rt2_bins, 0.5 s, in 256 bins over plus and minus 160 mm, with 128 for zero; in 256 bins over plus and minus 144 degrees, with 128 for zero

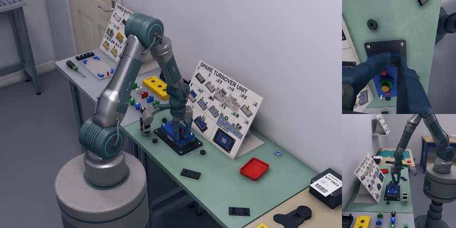R 455 16 928, 0 1 -100, -84 55 1, 22. Base. Camera -745 -1081 2218, 59 56 -58, 68 -74 -2

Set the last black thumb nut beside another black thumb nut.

0 129 119 129 128 128 184 255 128 128 128
